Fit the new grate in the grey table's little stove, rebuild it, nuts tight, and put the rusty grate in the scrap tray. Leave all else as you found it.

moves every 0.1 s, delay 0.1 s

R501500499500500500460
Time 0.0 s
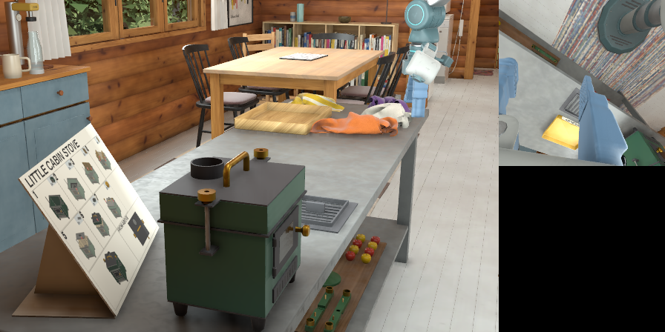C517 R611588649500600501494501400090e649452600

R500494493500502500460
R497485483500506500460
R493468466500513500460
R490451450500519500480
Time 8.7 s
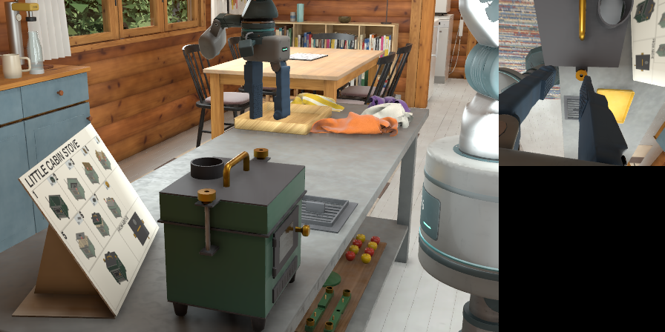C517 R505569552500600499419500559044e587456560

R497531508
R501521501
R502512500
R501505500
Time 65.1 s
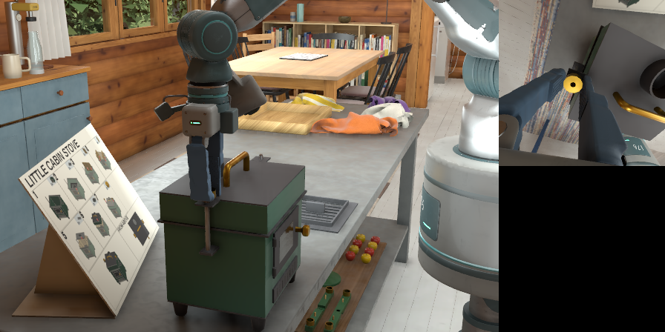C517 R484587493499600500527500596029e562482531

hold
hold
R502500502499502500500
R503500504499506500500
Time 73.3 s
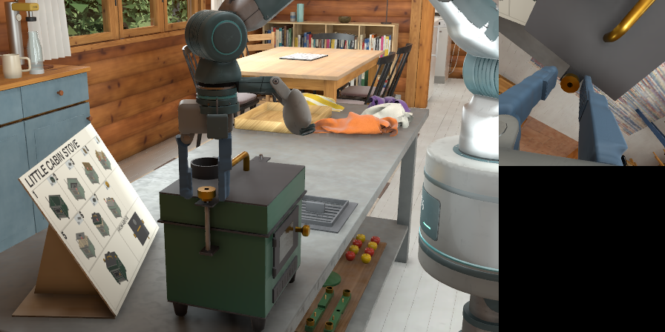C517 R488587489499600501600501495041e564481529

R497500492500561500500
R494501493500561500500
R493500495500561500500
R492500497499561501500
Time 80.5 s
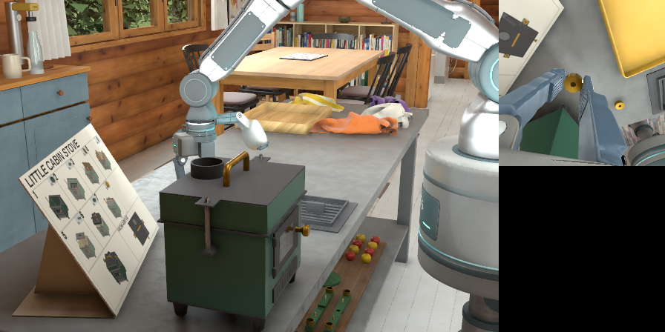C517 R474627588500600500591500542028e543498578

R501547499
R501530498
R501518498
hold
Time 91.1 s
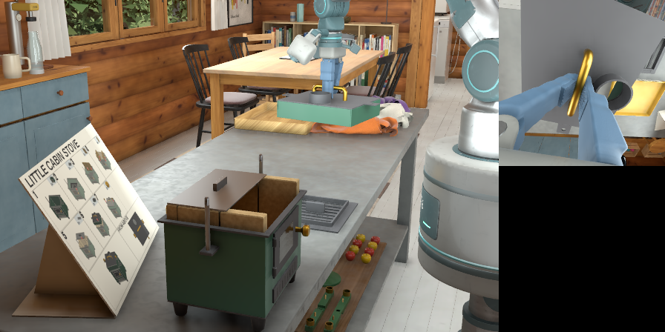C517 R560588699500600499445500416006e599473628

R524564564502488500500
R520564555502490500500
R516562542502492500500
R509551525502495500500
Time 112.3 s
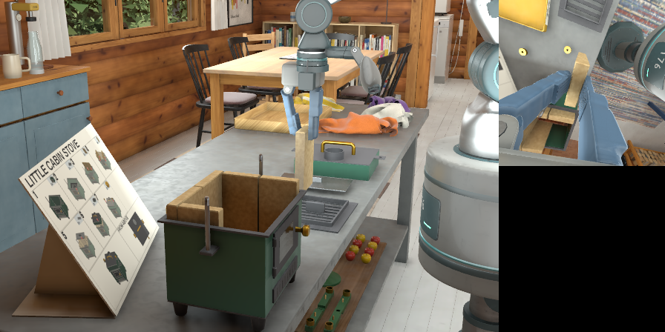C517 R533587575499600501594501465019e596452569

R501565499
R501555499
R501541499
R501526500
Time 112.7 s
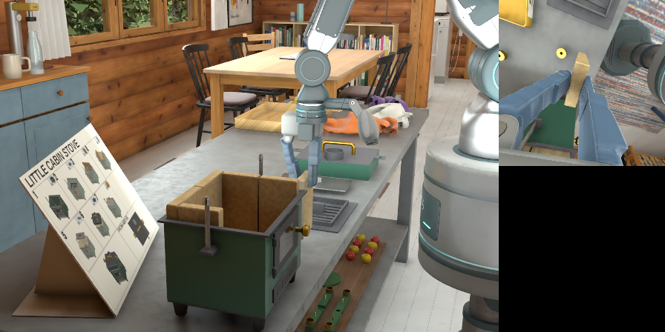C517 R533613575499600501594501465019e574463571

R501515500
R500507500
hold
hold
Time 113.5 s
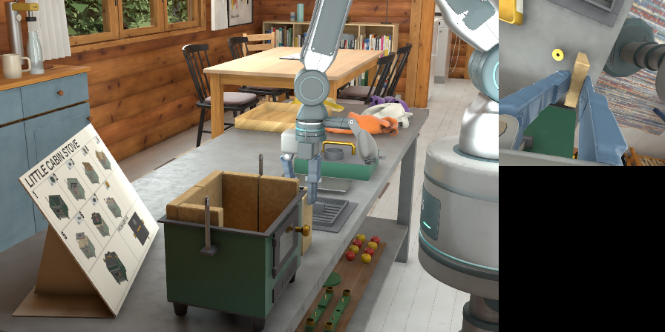C517 R533621575499600500594501465019e568468572

hold
R501501500
R501499500
R503491500
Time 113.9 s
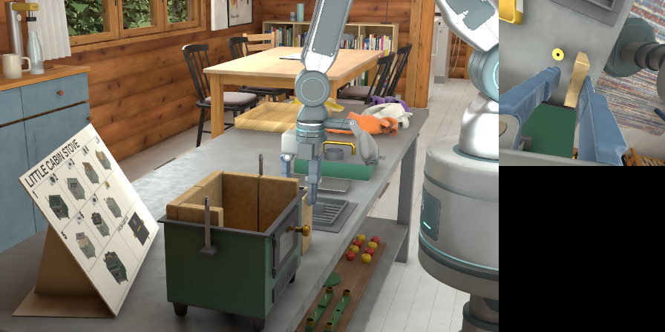C517 R533621575499600501594501465036e568468572

R504480499
R504461499
R501446497500501500500
R494436489500506500500
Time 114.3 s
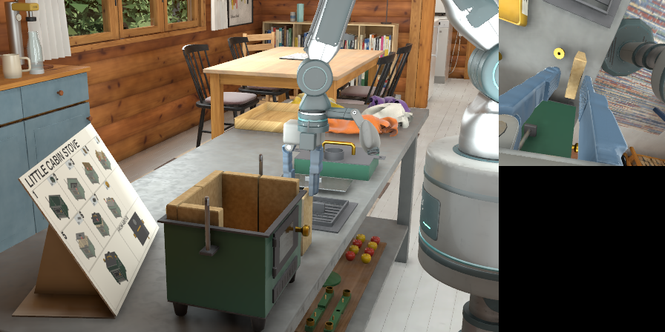C517 R534613575499600501594502465036e575463571

R486435478500512499500
R474441464500521499500
R465452452500527500500
R460471445500531500500
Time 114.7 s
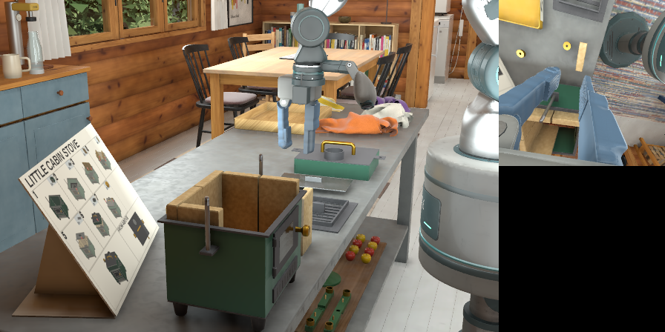C517 R529587567499600501587502451036e593453566

R460486443499533500500
R460497443499533500500
R460500443498533501500
R460501442498533501500
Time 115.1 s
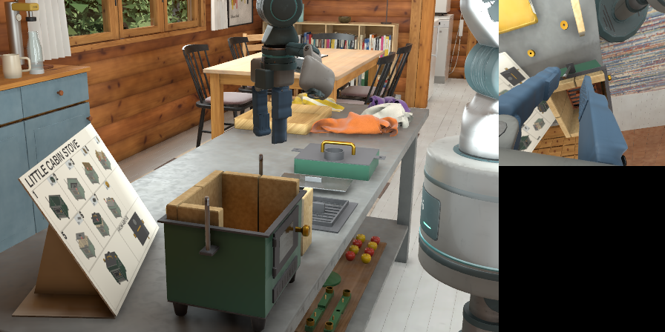C517 R512579545499600502557502418036e587456557

R460501443499533501500
R460501443499533501500
R460502443499533501500
R460502443498532501500
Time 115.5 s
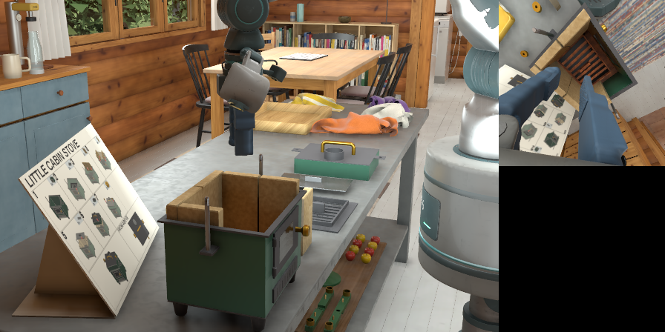C517 R496579522499600501515501401036e574466547

R462503446498531501500
R470511457499525501500
R479520469499518501500
R489528484499510501500
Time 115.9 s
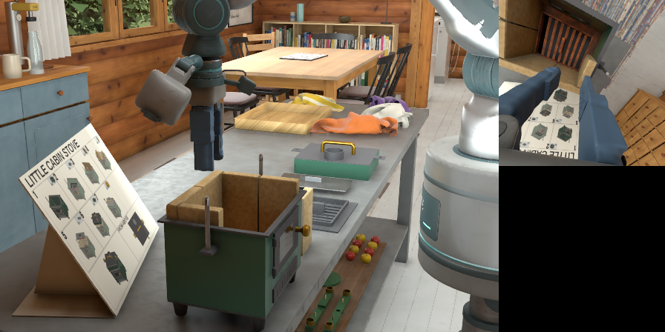C517 R481580501500600501473501404036e562479536

R496530494
R500524500
R501514501
R501505501
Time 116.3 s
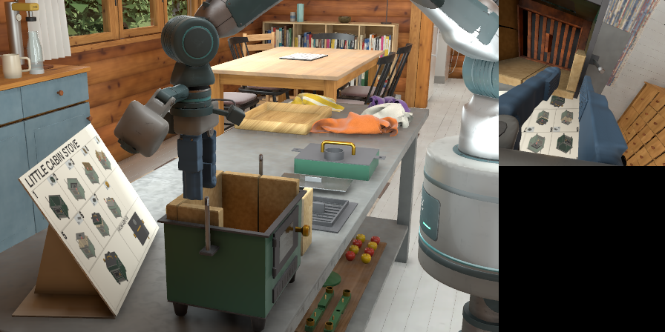C517 R477591497499600500465500406036e557486532

R501502501
hold
hold
R502514501
R502527501
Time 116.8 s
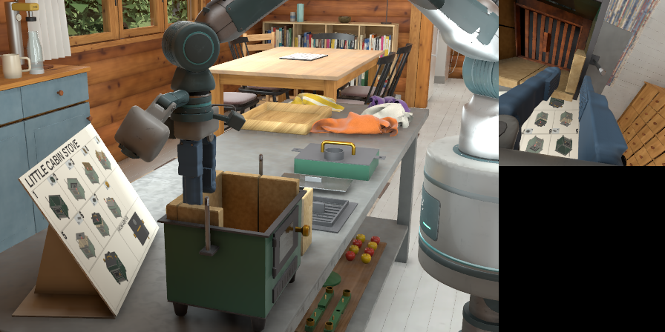C517 R477592497499600500465500406036e557487532

R503527503
R502515504500500500464
R502505504
hold
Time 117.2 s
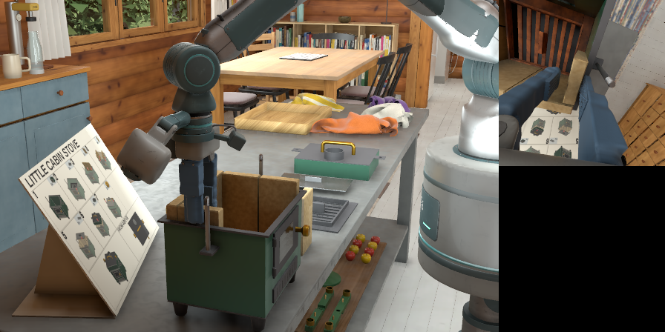C517 R478601498499600500465500406036e555490532

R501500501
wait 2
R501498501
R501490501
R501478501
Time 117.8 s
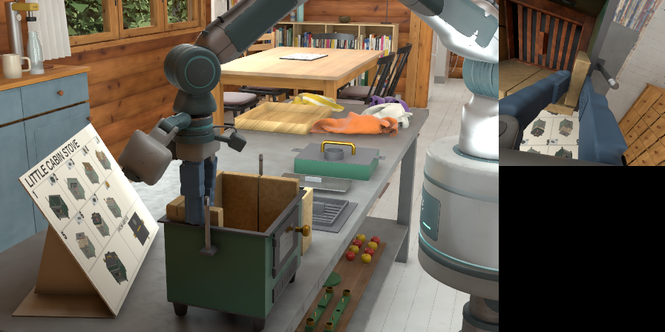C517 R478601498499600500465500406019e555490532

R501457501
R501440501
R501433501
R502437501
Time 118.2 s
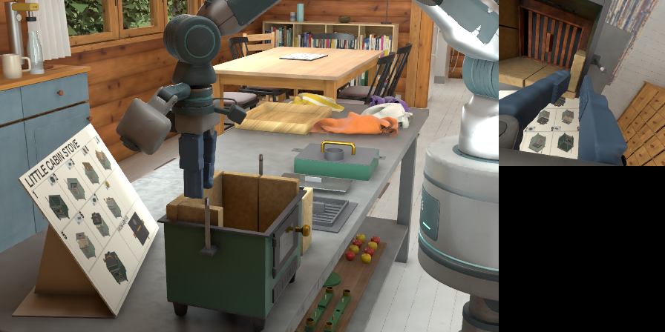C517 R478586498499600500465499406021e559483534

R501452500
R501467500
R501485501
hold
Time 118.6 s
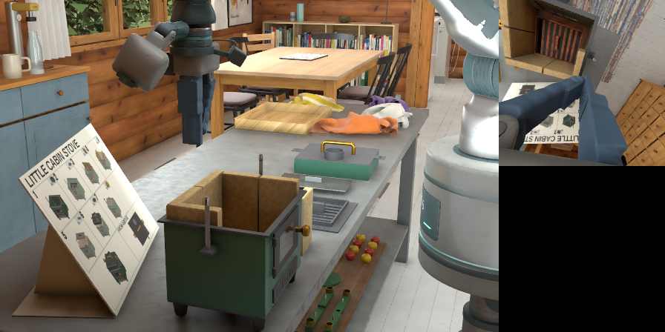C517 R478565498499600500465500406000e563478535

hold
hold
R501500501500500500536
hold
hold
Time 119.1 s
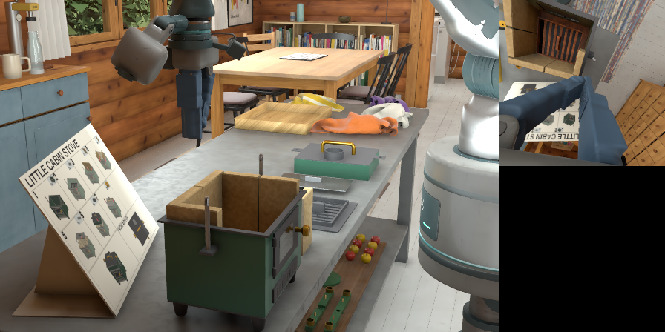C517 R478564498499600500465500406000e563478536

hold
hold
hold
hold
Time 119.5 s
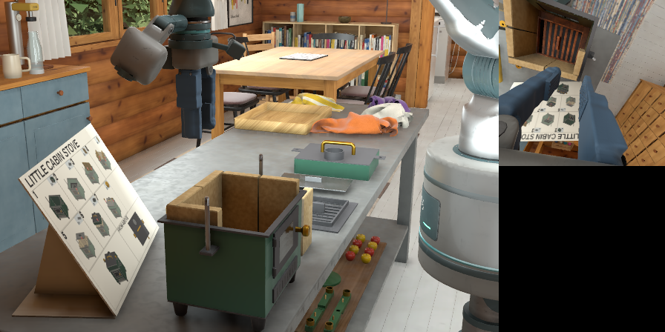C517 R478564498499600500465500406036e563478536

hold
R501507500
R500516498499499501500
R500531499
R501542500
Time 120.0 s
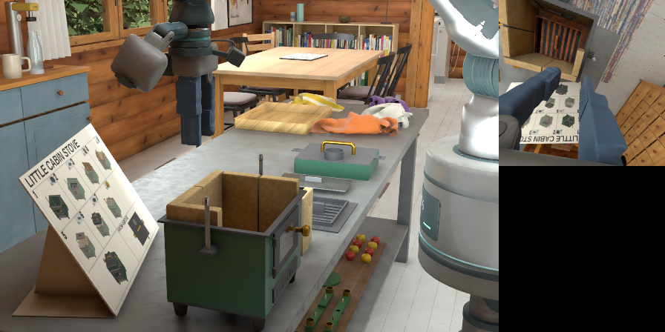C517 R477568497499600500466499406036e563479535

R501549502
R501548501500500500500
R502538501
R502526501
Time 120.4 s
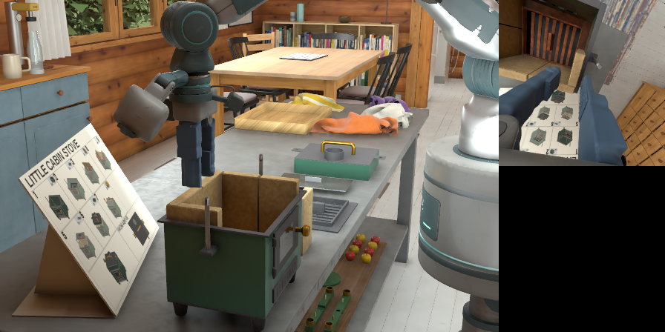C517 R477587497499600500466499406036e559484533

R501513501
R501508502
R501504501
hold
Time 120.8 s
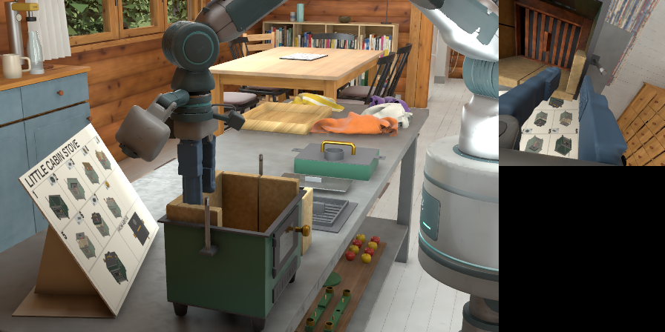C517 R477592497499600500466499406036e557487533

hold
hold
R501513501
R501525501
R502526502
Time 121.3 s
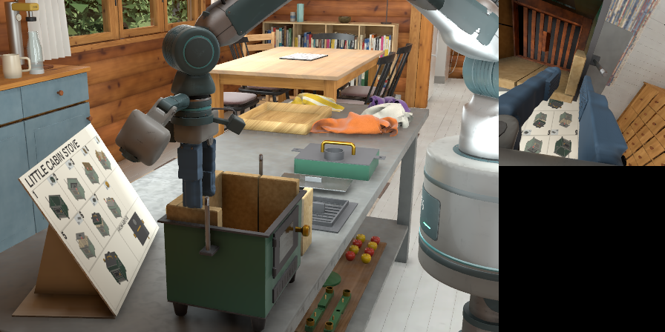C517 R477595497499600500466499406036e556487532

R502515504500500500464
hold
hold
hold
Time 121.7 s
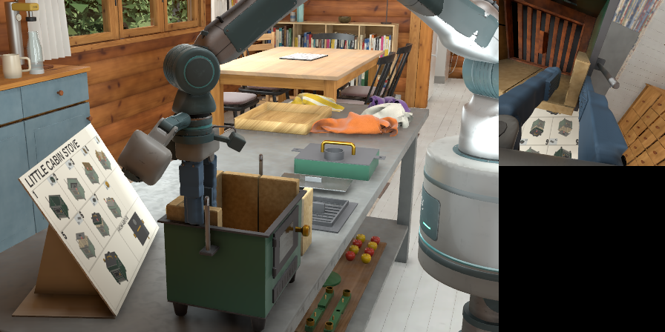C517 R478601498499600500466500406030e554490532

hold
hold
R501499501
R501490501
R501478501
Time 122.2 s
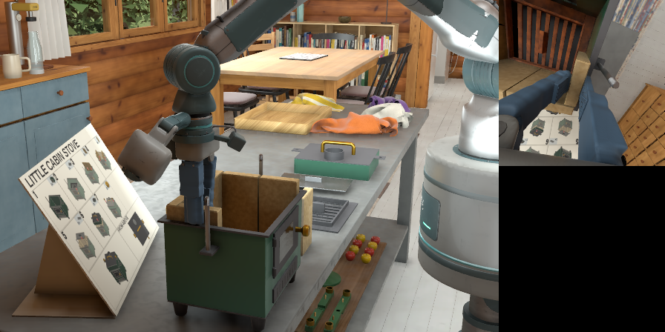C517 R478601498499600500466499406019e554490532

R501457501
R501441501
R501431500
R501434501
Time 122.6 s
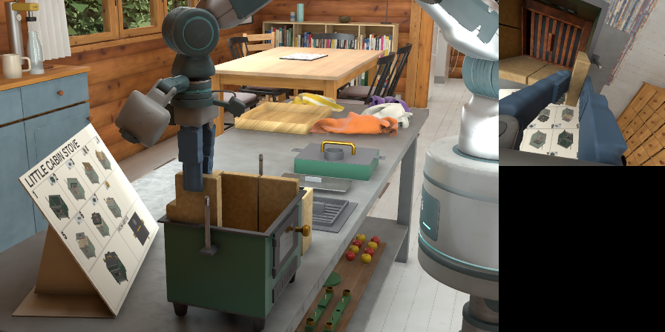C517 R478583498499600500466499406019e559484534

R501449501
R500466501
R501484501
hold
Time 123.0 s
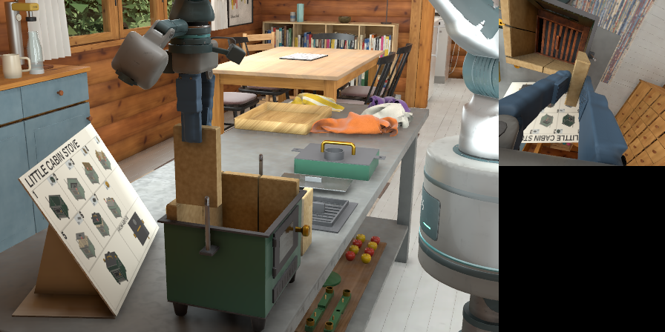C517 R478565498499600500466499406019e563478536

hold
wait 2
R500492510
R499486521
R497486539
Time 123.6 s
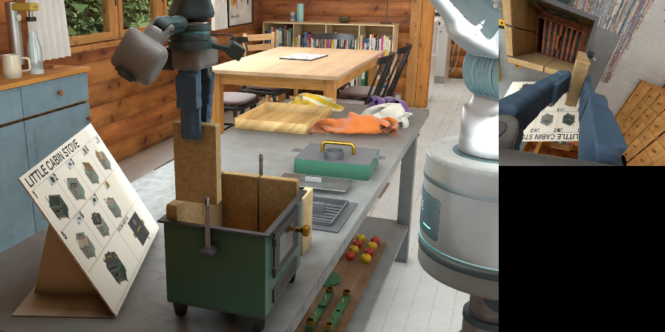C517 R477564499499600500466500406019e564478536

R496492553
R494497563
R494499566
R494499566
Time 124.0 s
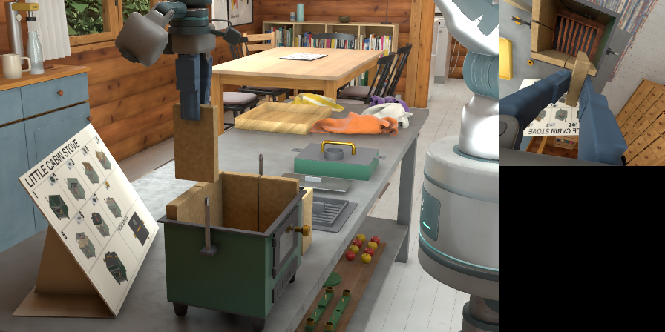C517 R475560518499600499466499406019e565473545

R494499566
R494499566
R494500567
R494504567
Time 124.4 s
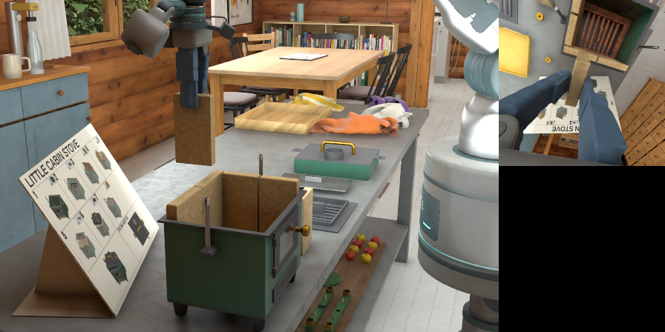C517 R473560544499600499466499406019e565471557

R494512567
R494529566
R494545566
R494559565
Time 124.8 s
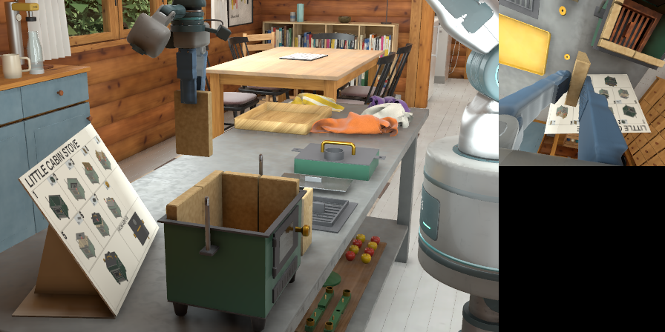C517 R470565571499600499466499406019e562473568

R494563562500501500500
R496566550
R498566536
R500565518
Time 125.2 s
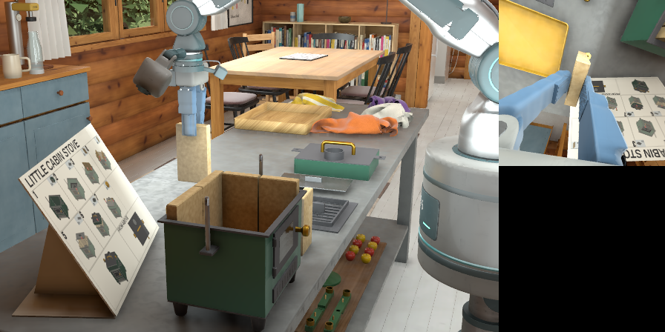C517 R468590596500600499465499406019e553484581

R501562506
R501551499
R501538497
R501523497
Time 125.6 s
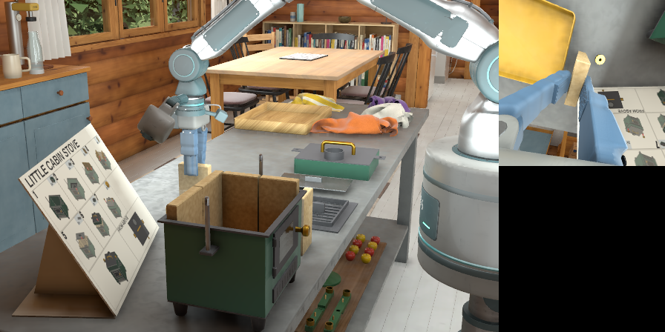C517 R468615601500600499465499406019e545497585

R501514498
R501506499
hold
hold
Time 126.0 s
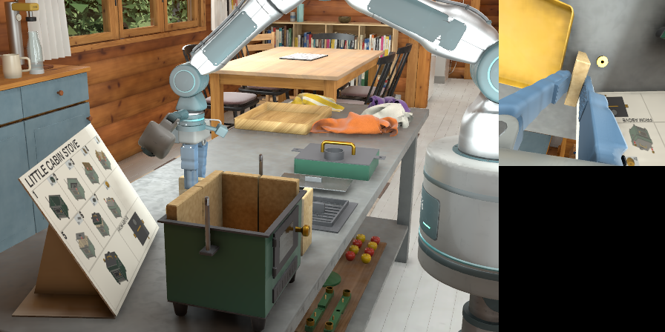C517 R467621601499600500465499406019e543501585

R501504499500500500517
hold
hold
hold
hold
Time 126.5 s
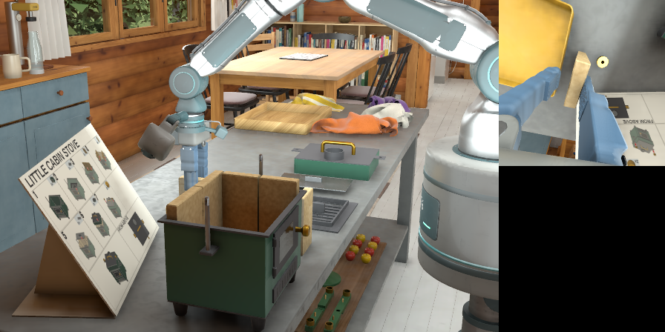C517 R467622601499600500465499406036e543501585

hold
R501495499
R500487497
R502470494
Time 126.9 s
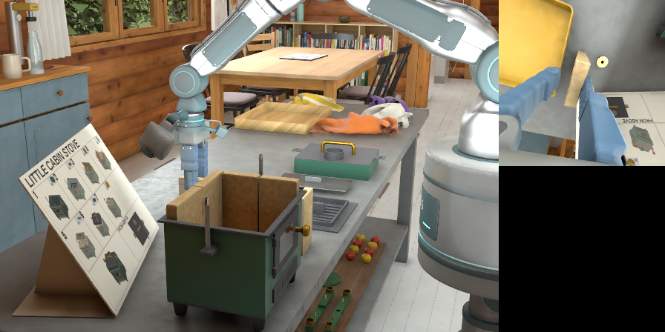C517 R467621601499600500465499406036e543501585

R506453490
R514439481
R524433468
R534436455
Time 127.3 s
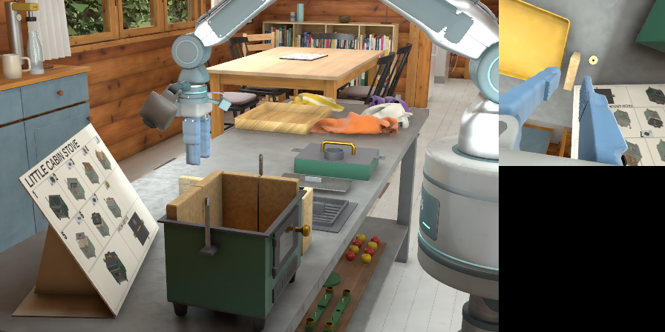C517 R470601595499600500465499406036e550489582

R541444448
R543460445
R543478444
R543492444500500499500
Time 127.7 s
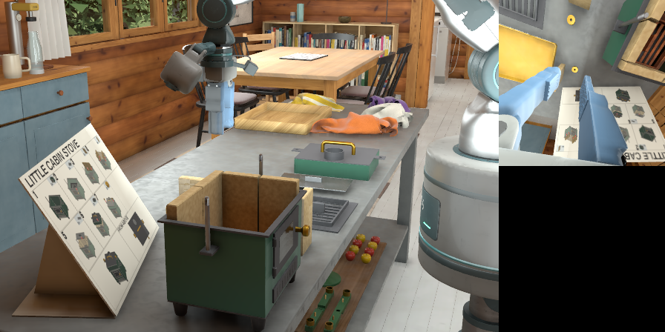C517 R486580575498600500465499406036e567469571

R544499444
R544500444
R544501445
R539506450
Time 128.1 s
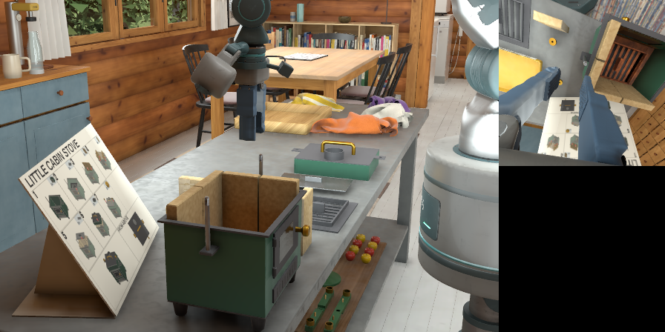C517 R502579552498600501465500406036e579460561

R533515459
R522525472
R512531485
R505528495
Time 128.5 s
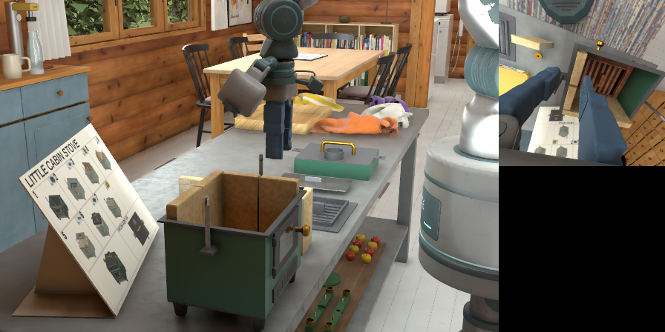C517 R513586537498600501465500406036e584458554

R502518500
R502509501
hold
hold
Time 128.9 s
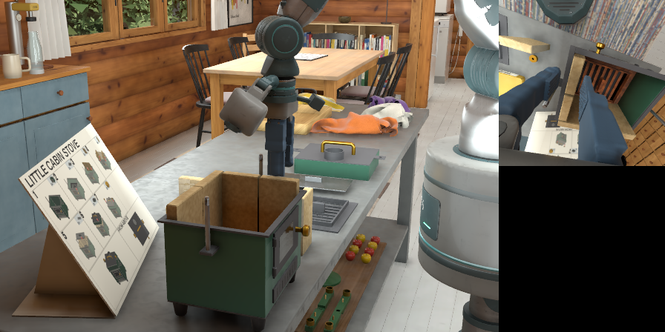C517 R514592536499600500465500406036e580461553

hold
R502515501
R503528501
R503528503
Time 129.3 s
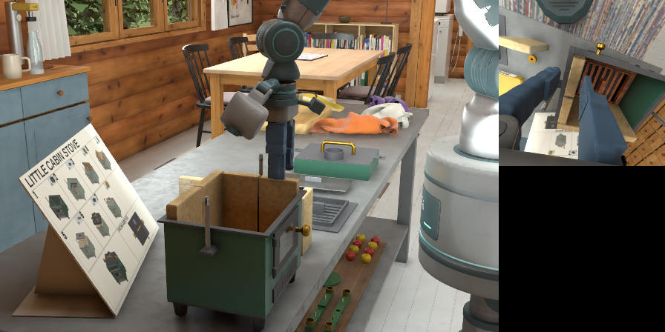C517 R514596536499600500465500406036e579461552

R502516504500500500464
hold
R502502502
hold
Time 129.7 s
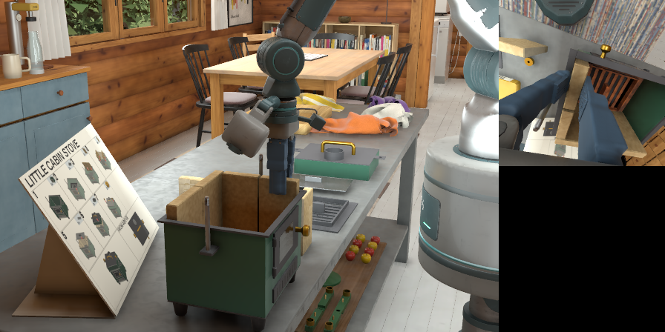C517 R515602537499600500465500406020e574464552

R501499501
R501491501
R501478501
R500458500
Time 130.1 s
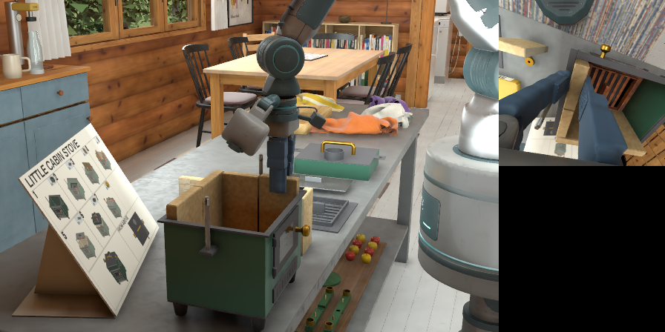C517 R515600537499600500465500406019e575464552

R501441500
R500432500
R501434501
R500449501
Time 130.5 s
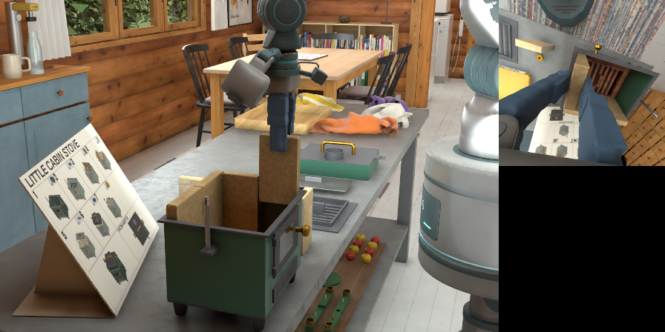C517 R515577537499600500465500406019e587456555

R500466501
R500484500
R501494500
hold
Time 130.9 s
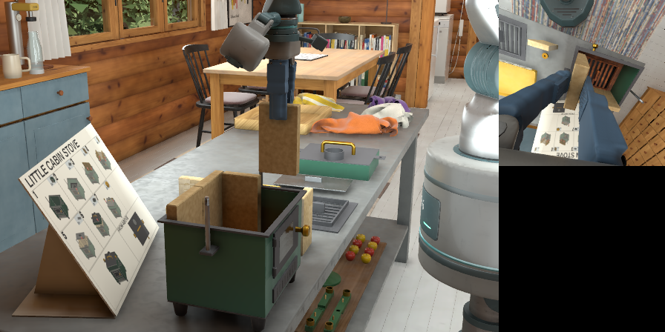C517 R515565537499600500465500406019e595453557

hold
hold
R501490501
R501481503
R502471513
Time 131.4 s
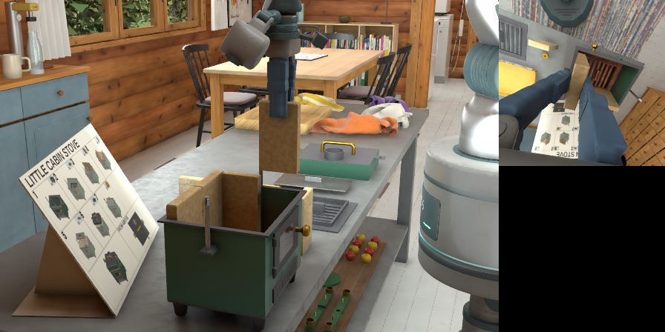C517 R514563537499600500465500406019e596452557

R503469525
R503477543
R504493557
R506514565
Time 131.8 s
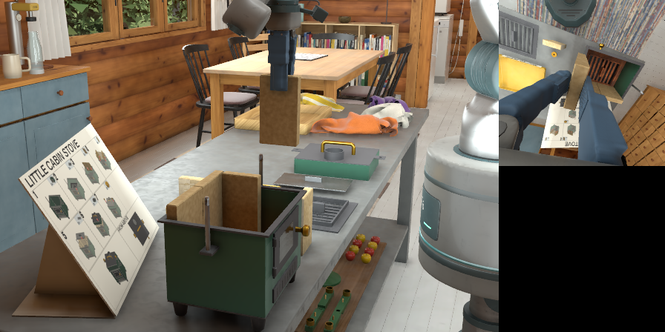C517 R516553549499600500465499406019e602450561

R505529567
R506547568
R506560567
R506567563
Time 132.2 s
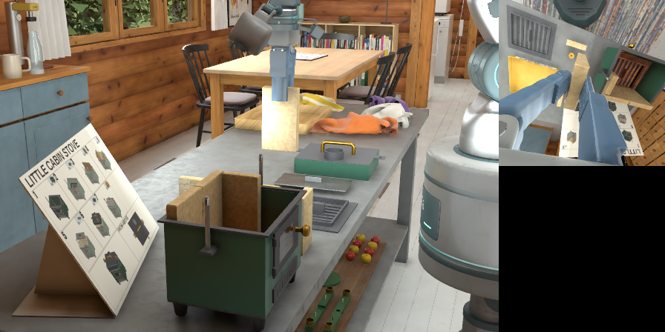C517 R518566576499600499465499406019e600451568

R505567556
R504567540
R504567523
R503567509
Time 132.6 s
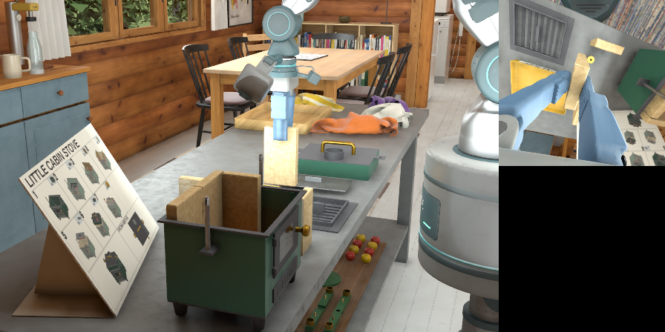C517 R519593596499600499465499406019e584458578

R502564502
R502553499
R501540498
R501525498
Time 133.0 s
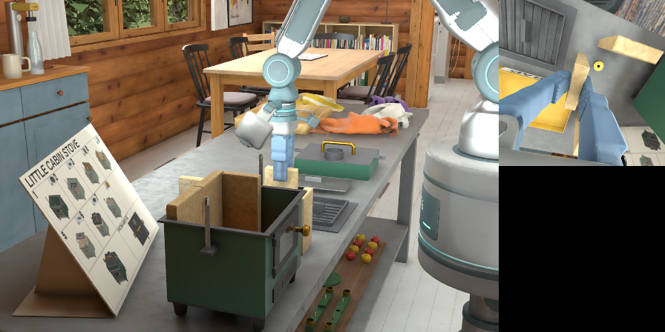C517 R519617598499600500465500406019e568470584

R501514499
R501505499
hold
hold
